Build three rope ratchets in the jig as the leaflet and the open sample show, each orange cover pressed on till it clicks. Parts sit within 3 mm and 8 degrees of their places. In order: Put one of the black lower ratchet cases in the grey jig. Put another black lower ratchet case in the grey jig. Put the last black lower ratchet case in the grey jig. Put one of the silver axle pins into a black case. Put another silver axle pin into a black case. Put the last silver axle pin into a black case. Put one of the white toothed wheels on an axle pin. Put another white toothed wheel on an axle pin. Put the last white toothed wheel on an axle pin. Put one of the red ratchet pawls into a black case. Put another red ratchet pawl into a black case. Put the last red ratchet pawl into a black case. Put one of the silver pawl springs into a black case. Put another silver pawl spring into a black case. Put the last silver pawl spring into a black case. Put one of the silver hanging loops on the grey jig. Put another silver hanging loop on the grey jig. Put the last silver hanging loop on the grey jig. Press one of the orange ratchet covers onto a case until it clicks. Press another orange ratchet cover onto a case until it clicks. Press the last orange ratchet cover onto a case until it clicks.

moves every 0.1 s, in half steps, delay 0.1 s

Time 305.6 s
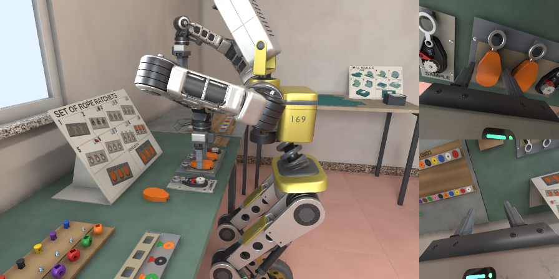C519 R469533584500600500478500402062e530508609 L492602484500600500519500598062e466518424

L477444467500506500500
L459448438500510500500e539484401
L439464411500516500500e553504376
L426480395500518500500e562526368
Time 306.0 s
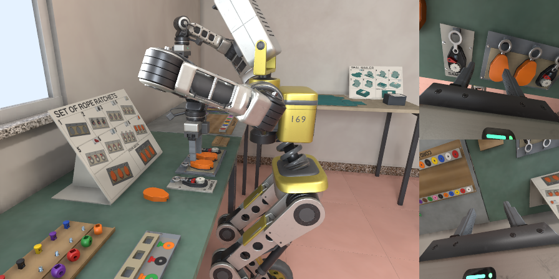C519 R469533584500600500478500402062e530508609 L486591475499600500525500597062e472514411

L424492389498520499500e567538379
L425502392497520501500e567542400
L429510397499518502500e564542421
L433520406499516502500
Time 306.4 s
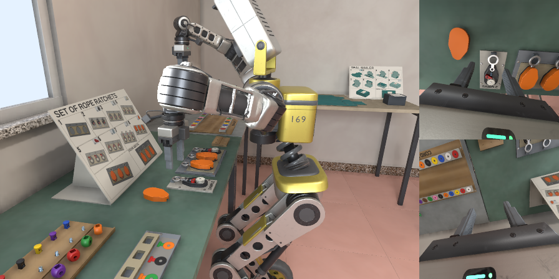C519 R469533584500600500478500402062e530508609 L468590450500600501540499592062e489524381

L440530414497514501500
L456540439497512501500
L477542467
L491530488
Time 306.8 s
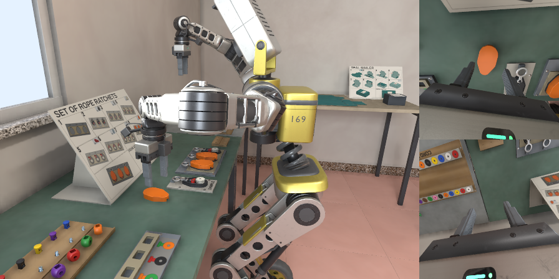C519 R469533584500600500478500402062e530508609 L460596437500600500547500588062e495529375

L497514496
L500504500500500500500
hold
hold
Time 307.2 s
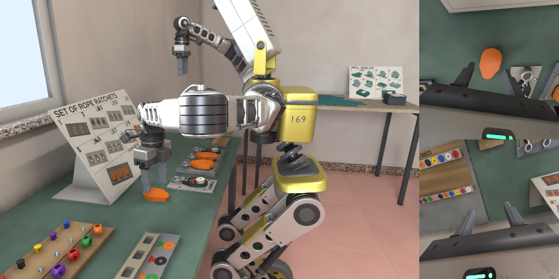C519 R469533584500600500478500402062e530508609 L459599436500600500547500588062e495531375

hold
hold
hold
hold
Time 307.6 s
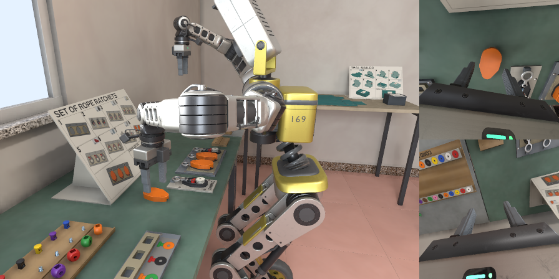C519 R469533584500600500478500402062e530508609 L459599436500600500547500588062e495531375

hold
hold
hold
hold
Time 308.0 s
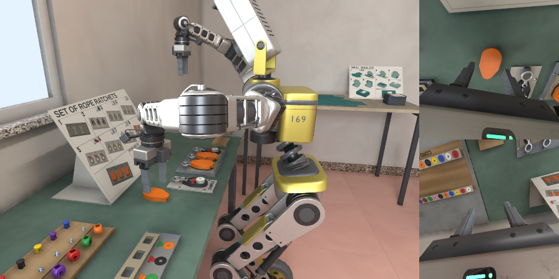C519 R469533584500600500478500402062e530508609 L459599436500600500547500588062e495531375

hold
hold
hold
hold
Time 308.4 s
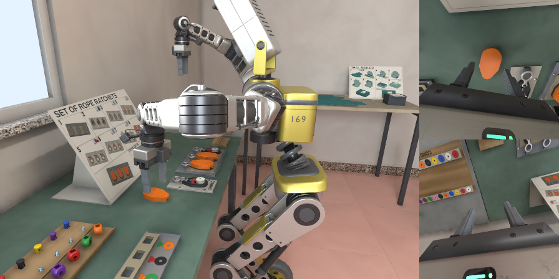C519 R469533584500600500478500402062e530508609 L459599436500600500547500588062e495531375

hold
hold
hold
hold
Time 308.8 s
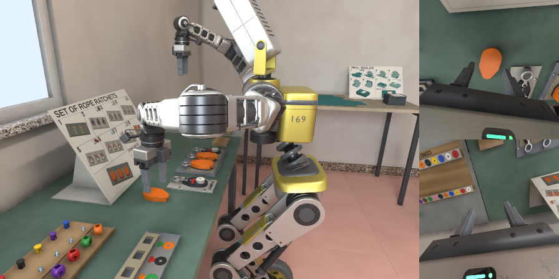C519 R469533584500600500478500402062e530508609 L459599436500600500547500588062e495531375

hold
hold
hold
L500514500
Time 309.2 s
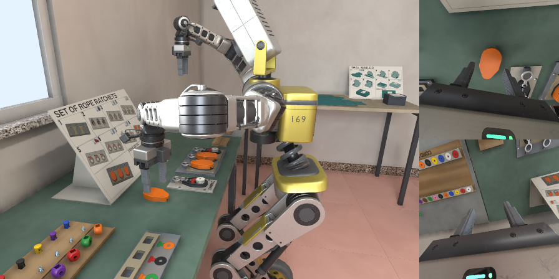C519 R469533584500600500478500402062e530508609 L459599436500600500547500588062e495531375

L501528503
L501532503500502500500
L500526500
L500520500
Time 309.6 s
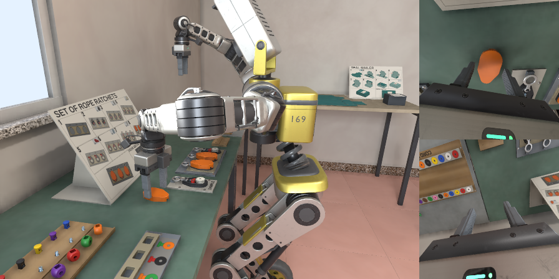C519 R469533584500600500478500402062e530508609 L459604436500600500548500588062e494532375

L500514500
hold
hold
L500500500
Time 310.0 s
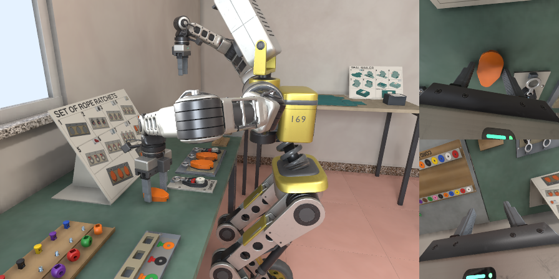C519 R469533584500600500478500402062e530508609 L459607436500600500548500588062e493533375

hold
hold
hold
hold
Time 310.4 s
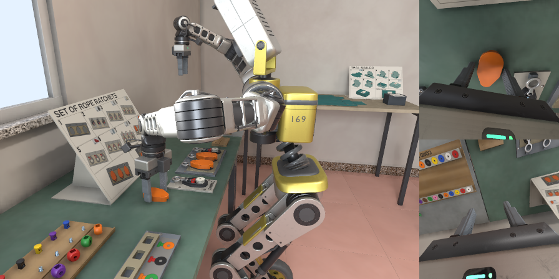C519 R469533584500600500478500402062e530508609 L459607436500600500548500588062e493533375

hold
hold
hold
hold
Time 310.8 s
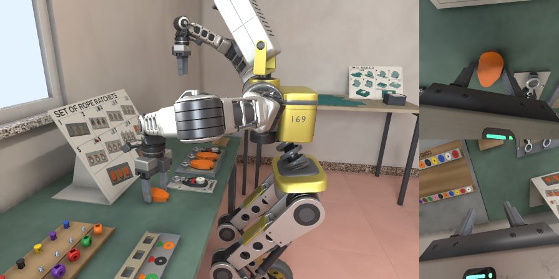C519 R469533584500600500478500402062e530508609 L459607436500600500548500588062e493533375

hold
hold
hold
hold
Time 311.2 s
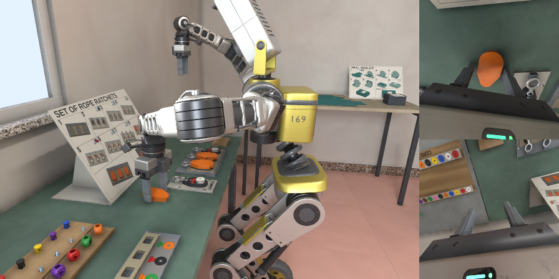C519 R469533584500600500478500402062e530508609 L459607436500600500548500588062e493533375

hold
hold
hold
hold
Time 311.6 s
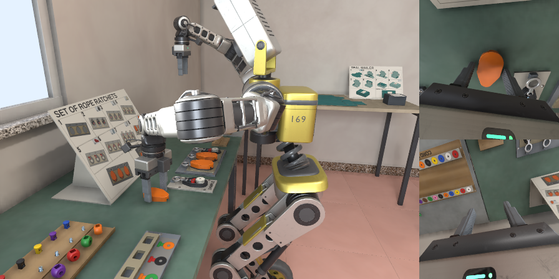C519 R469533584500600500478500402062e530508609 L459607436500600500548500588062e493533375

hold
L500500500500500500460
L500500500500500500460
L500500500500500500490
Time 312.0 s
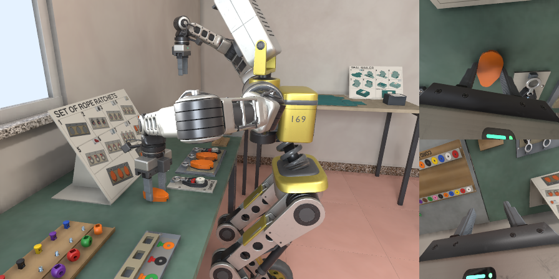C519 R469533584500600500478500402062e530508609 L459607436500600500548500588049e493533375

L500500500500500500490
L500496500500500500490
L500482500
L501464503500502500500
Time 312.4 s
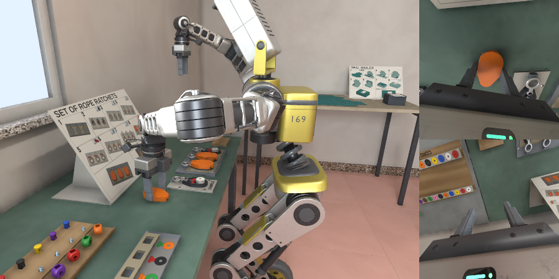C519 R469533584500600500478500402062e530508609 L459606436500600500548500588049e494533375

L504444509500508500500e503478504
L511432525500522500500e497468510
L528434557500552500500e475464528
L542446585498580499500e453462547
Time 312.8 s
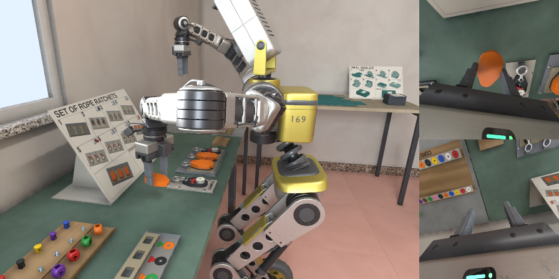C519 R469533584500600500478500402062e530508609 L461594440499600500558500581049e494529376

L547468600498594499500e439462564
L549486605501598498500e437466577
L551496606503600499500e437472589
L551500606503600499500
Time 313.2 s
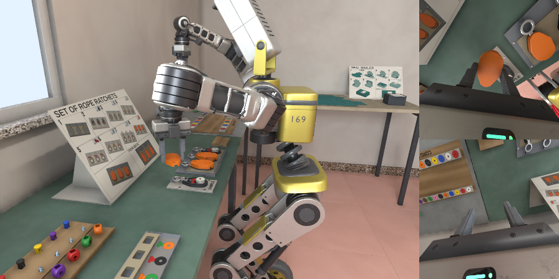C519 R469533584500600500478500402062e530508609 L471588461500600499597501526049e482521389

L551500606501600498500
L551500606501598498500
L551500606503598499500e461496620
L551502606503598499500e470500623
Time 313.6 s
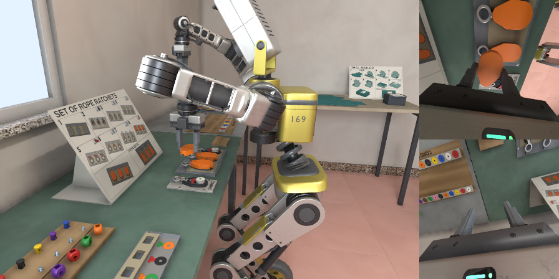C519 R469533584500600500478500402062e530508609 L482588484500600500589500454049e470518411

L551502606500598500500e478506623
L549502605500598500500e487514621
L547506600503594499500e499518614
L544514593503588499500
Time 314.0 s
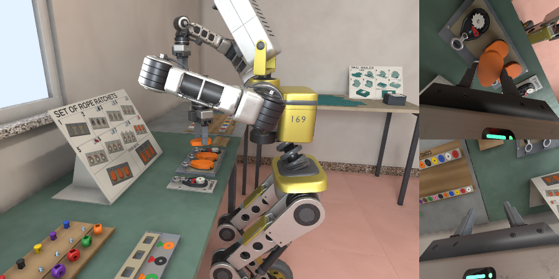C519 R469533584500600500478500402062e530508609 L493588506500600499536499407049e465519438

L538528583502580501500
L531538568500564500500
L519542540500538500500
L507536516502516501500
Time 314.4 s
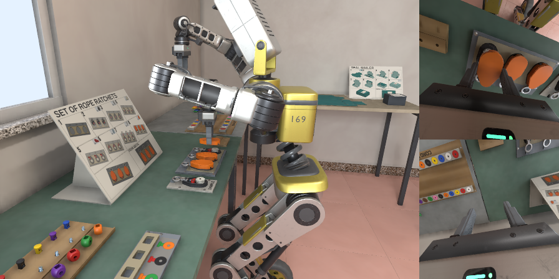C519 R469533584500600500478500402062e530508609 L500594522500600499484499401049e467525458

L501520503
hold
hold
hold
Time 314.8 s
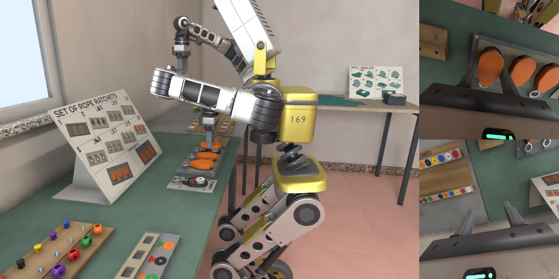C519 R469533584500600500478500402062e530508609 L501598523500600500481500402049e467528461

hold
hold
hold
hold
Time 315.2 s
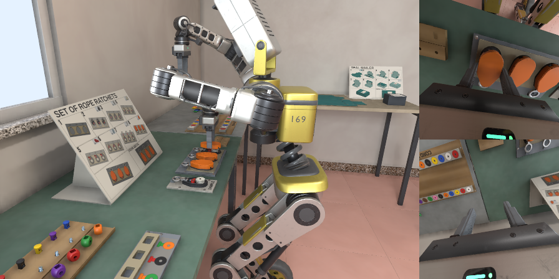C519 R469533584500600500478500402062e530508609 L501598523500600500481500402049e467528461

hold
hold
hold
hold
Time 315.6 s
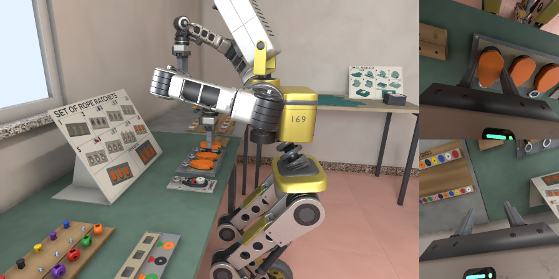C519 R469533584500600500478500402062e530508609 L501598523500600500481500402049e467528461

hold
hold
hold
hold
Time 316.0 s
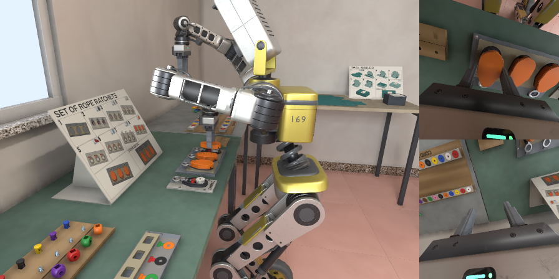C519 R469533584500600500478500402062e530508609 L501598523500600500481500402049e467528461

hold
hold
hold
hold
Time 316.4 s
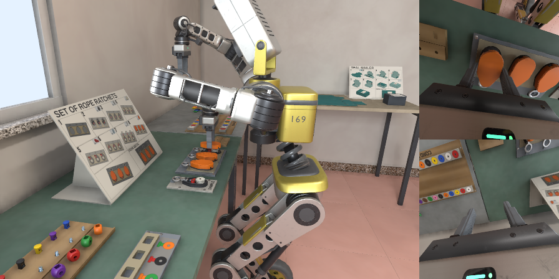C519 R469533584500600500478500402062e530508609 L501598523500600500481500402049e467528461

hold
hold
hold
hold
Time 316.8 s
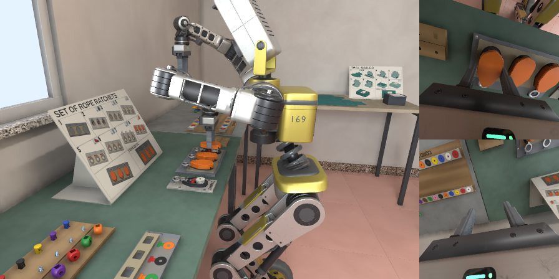C519 R469533584500600500478500402062e530508609 L501598523500600500481500402049e467528461

hold
hold
hold
hold
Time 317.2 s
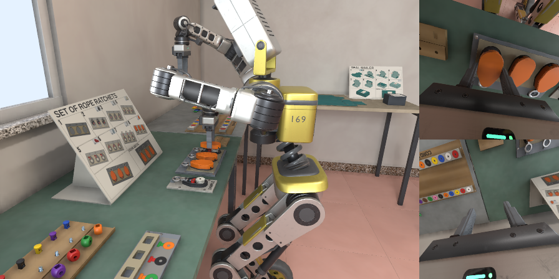C519 R469533584500600500478500402062e530508609 L501598523500600500481500402049e467528461

hold
hold
hold
hold
